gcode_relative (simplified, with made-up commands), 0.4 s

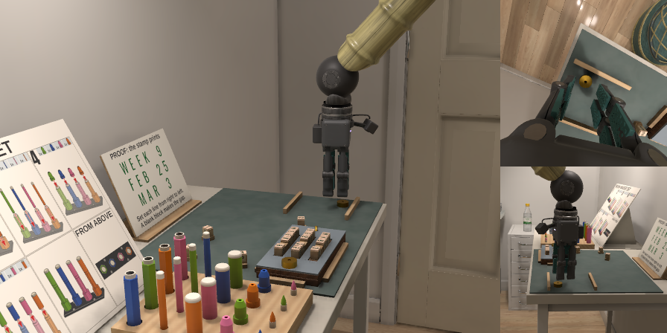R 793 -88 831, -1 0 -100, -76 66 1, 40. Camera -220 688 1236, 84 -47 -27, -49 -87 -3

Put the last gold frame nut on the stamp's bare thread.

G91 G1 X0.5 Y0.9 Z-14.9 A0.0 B0.0 C0.0 S34.7
